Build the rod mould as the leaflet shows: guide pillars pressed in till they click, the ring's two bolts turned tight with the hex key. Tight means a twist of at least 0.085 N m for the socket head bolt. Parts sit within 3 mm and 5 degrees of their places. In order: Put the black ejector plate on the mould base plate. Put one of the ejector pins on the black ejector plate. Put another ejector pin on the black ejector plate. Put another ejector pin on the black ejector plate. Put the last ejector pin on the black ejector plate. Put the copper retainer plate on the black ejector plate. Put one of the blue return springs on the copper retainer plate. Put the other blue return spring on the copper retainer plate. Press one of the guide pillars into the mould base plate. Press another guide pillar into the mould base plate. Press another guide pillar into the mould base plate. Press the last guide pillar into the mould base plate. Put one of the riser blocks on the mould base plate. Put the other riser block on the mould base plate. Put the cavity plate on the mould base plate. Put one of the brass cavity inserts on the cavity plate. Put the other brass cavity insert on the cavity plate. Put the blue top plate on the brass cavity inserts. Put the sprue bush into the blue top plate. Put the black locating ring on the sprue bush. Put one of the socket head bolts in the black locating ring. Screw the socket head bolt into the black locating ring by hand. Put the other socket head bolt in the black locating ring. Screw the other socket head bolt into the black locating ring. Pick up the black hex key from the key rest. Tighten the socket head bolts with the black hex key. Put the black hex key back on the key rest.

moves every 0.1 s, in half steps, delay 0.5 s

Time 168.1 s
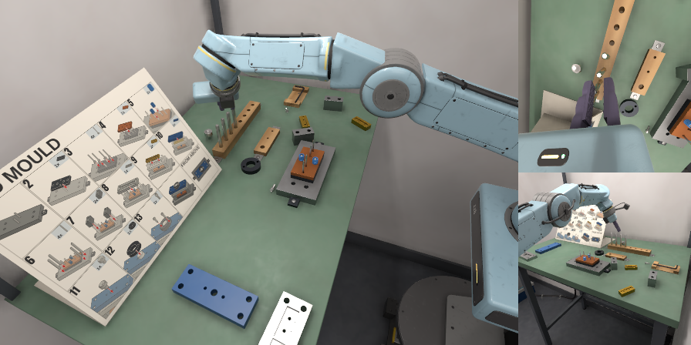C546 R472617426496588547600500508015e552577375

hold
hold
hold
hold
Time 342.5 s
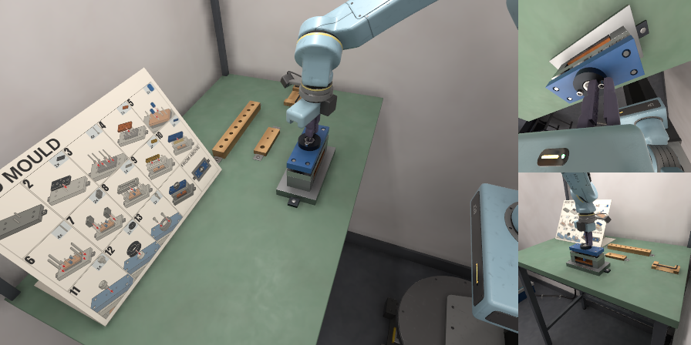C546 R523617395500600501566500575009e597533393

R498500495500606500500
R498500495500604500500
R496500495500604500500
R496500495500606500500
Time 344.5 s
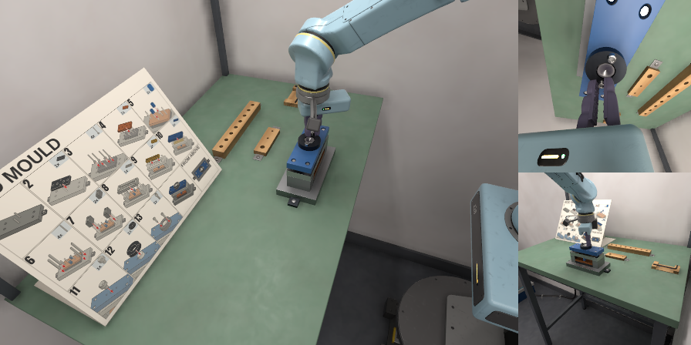C546 R521617394500600501400500500009e586527364

R503498503498616501500
R504498500498614501500
R504498500500614500500
R504498498500614500500
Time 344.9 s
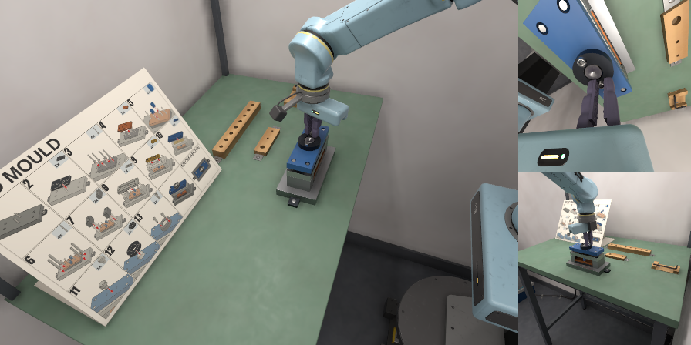C546 R521617395500600501436499577009e583527358

R504498498500588500500
R501498497500554500505
R501498497500526500500
hold
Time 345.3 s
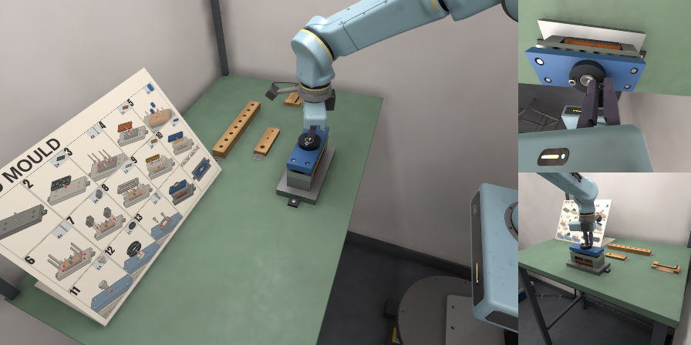C546 R522617395500600500520500598009e579529351

hold
hold
hold
R498502501500450500500
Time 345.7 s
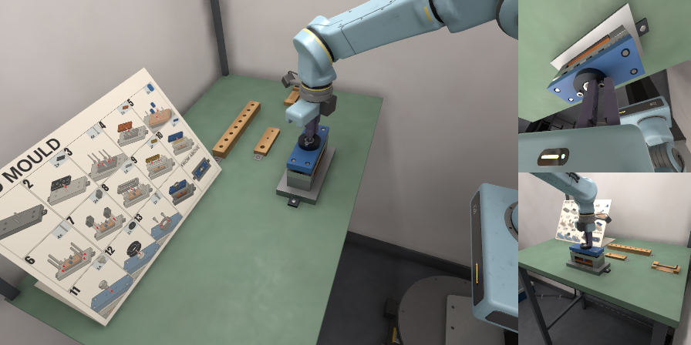C546 R523617395499600500570500571012e576531345

R497502503500400500500
R495500504500382500500
R493500503501382502500
R494500501500384500500e519490542
R495500498500384500500
R495498498500384500500
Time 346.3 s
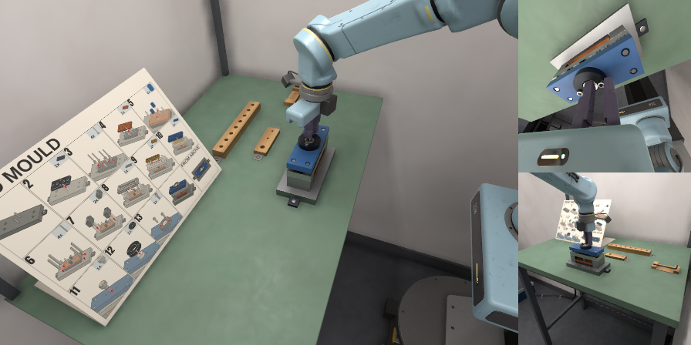C546 R523617395500600500560500580014e577530345

R496500495500384500500
R496500495500384500500
R498500495502386499500
R499500494502388499500
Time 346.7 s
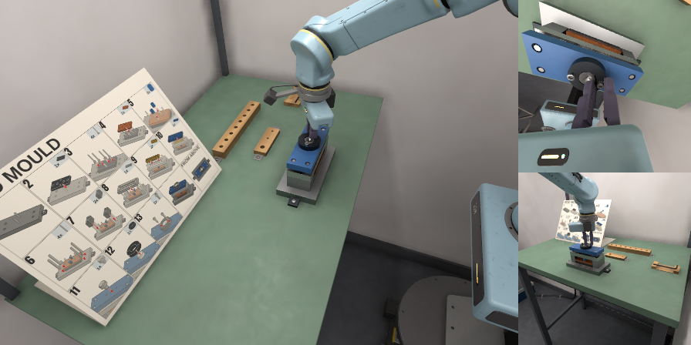C546 R521617396499600500475499597014e581528354

R499500494500388500500
R502500495500390500500
R502500495500390500500
R504500494500390500500
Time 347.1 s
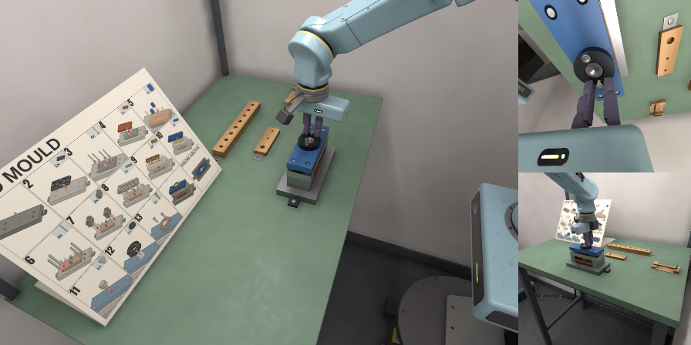C546 R520617395499600500409499541014e584527361

R505500496500390500500
R505500498502390499500
R505500498502390499500
R506500499500390500500
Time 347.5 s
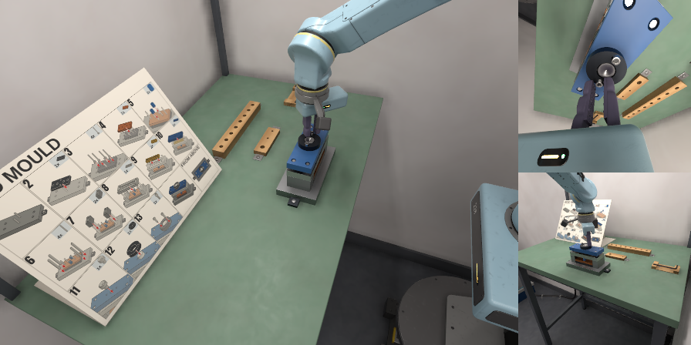C546 R520617394499600501409500457014e587526367

R507500501500390500500
R505500502500390500500
R503500503500392500500
R504500505500396500500e515508535
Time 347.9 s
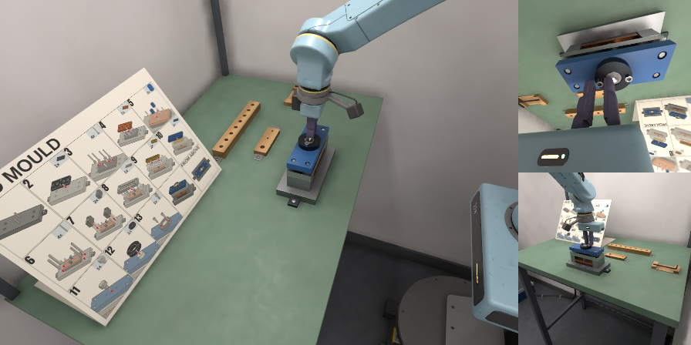C546 R521617393500600501472501404014e590526372

R504500505500396500500
R502500505500396500500
R501500506500396500500
R501500506500396500500
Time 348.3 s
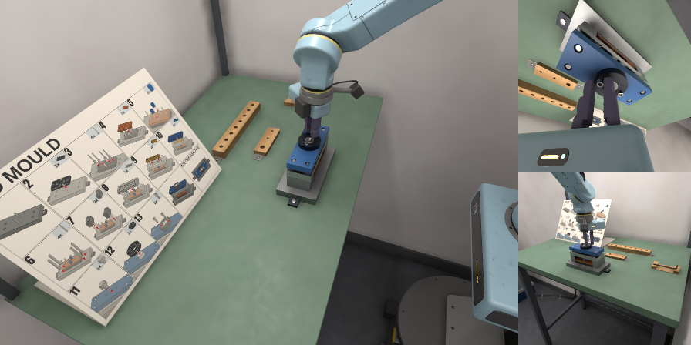C546 R523617393500600501554501416014e592527378

R499502507500394500500
R496502506500396500500
R497500503500420500500
R497500499500450500495
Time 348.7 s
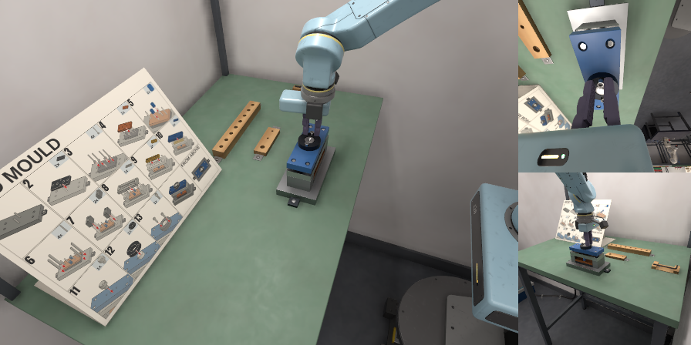C546 R523617394500600501598500480014e595529385

R497500499500476500500
R498500501500492500500
R500500500500498500497
hold
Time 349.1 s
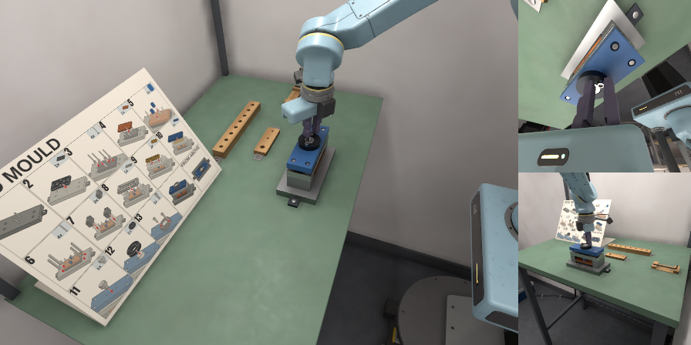C546 R523617395500600501582500557014e597532392

hold
hold
hold
R500500500498546501500
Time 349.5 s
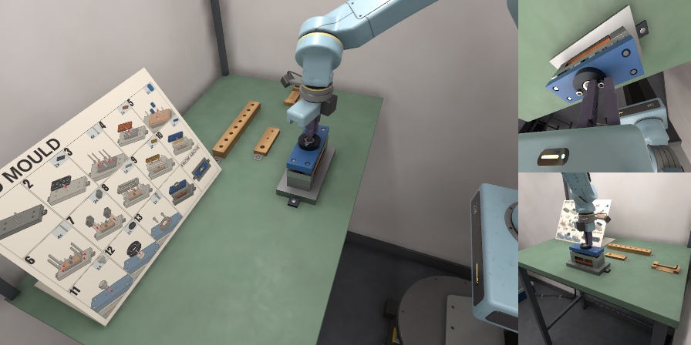C546 R523617395499600501566500575009e597533393

R501500497498590501500
R500500496500606500500
R500500496500606500500
R500500496500604500500
R498500495500604500500e492492477
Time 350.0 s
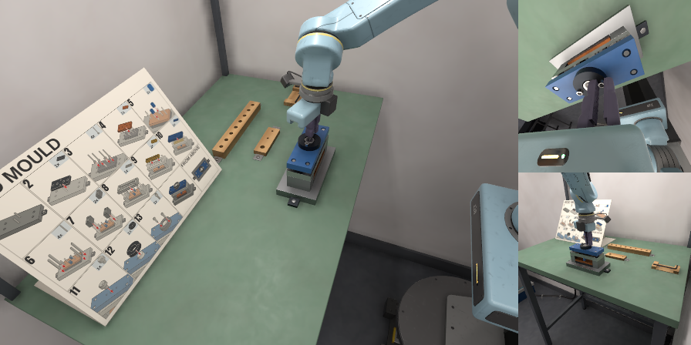C546 R523617395499600501569500572009e597533393

R498500495500606500500
R496500495500606500500
R496500495500606500500
R494500496500608500500
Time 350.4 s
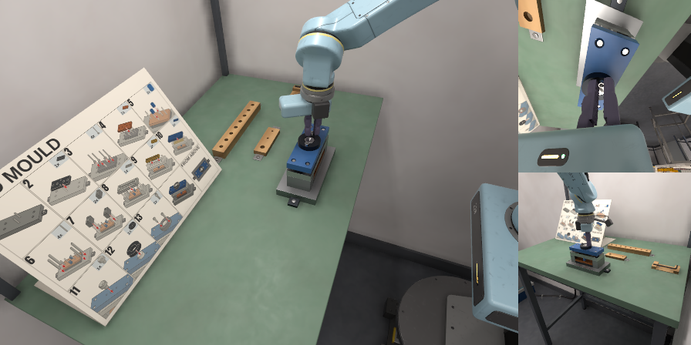C546 R523617394499600501600501501009e596530387

R494500496500608500500
R493500499500610500500
R493500499500610500500
R494500501500610500500
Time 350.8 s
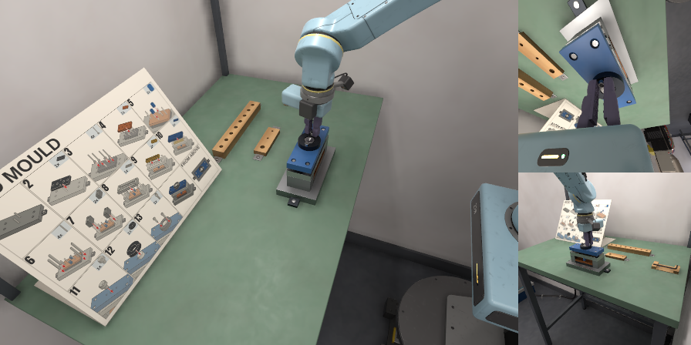C546 R523617393499600501569501428009e594528382

R492500501498610501500
R493498503498610501500
R495498502500610500500
R495498504500610500500
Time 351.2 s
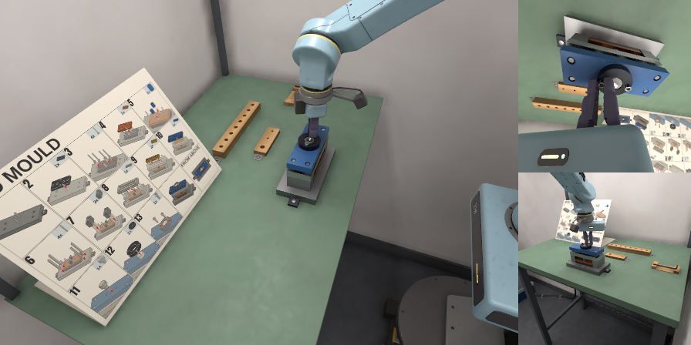C546 R522617393500600501493501400009e591527375

R495498504500610500500
R496498506500610500500
R498498505500610500500e491502480
R500498504500610500500
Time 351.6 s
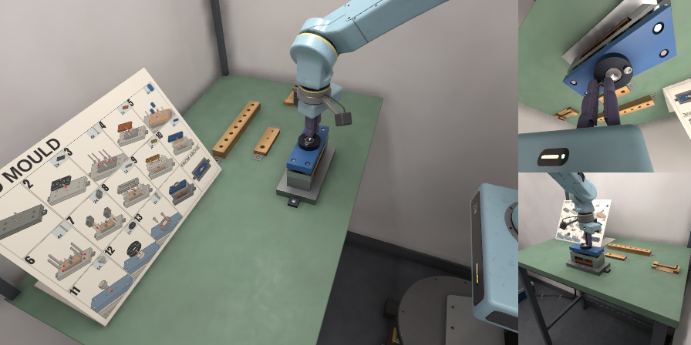C546 R521617393500600500420500440009e588526369

R500498504500612500500
R502498504500614500500
R502498504501618502500
R503498501501618502500
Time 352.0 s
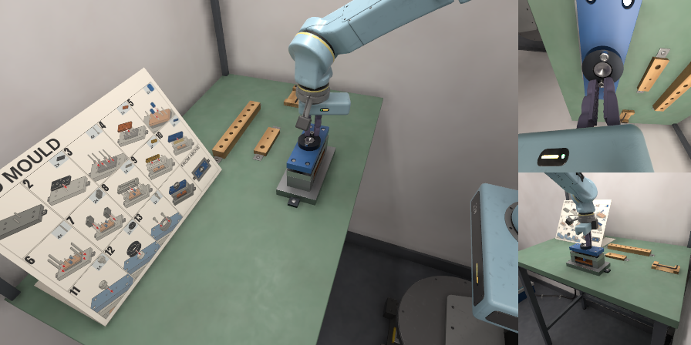C546 R521617394500600500402500521009e585527363

R503498501498614501500
R503500501498616501500
R504500498500614500500
R502498499500592500500
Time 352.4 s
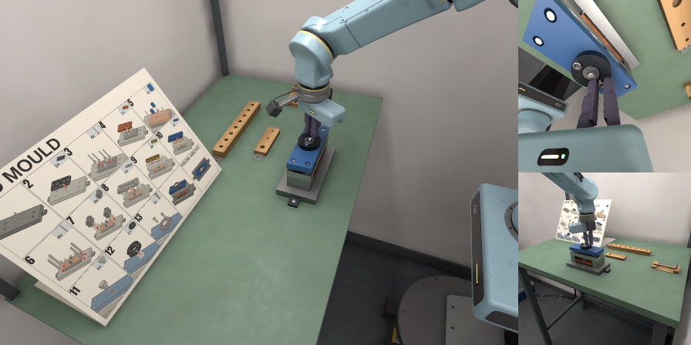C546 R521617395500600500453500588009e582528357

R501498497500556500505
R500498500501528502500
R499500498
hold
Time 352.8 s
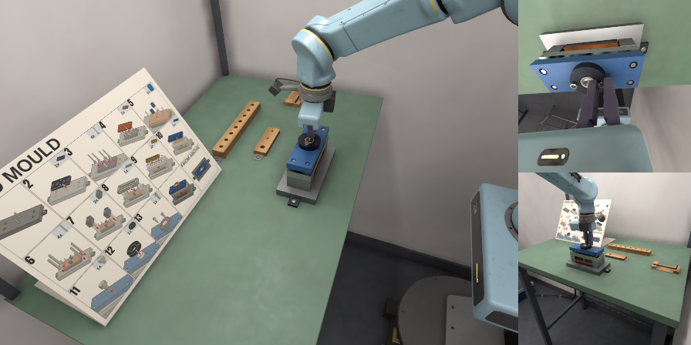C546 R522617395499600500540500592009e579529349

hold
R498502501500452500500
R497502503500404500500
R495502504500388500500
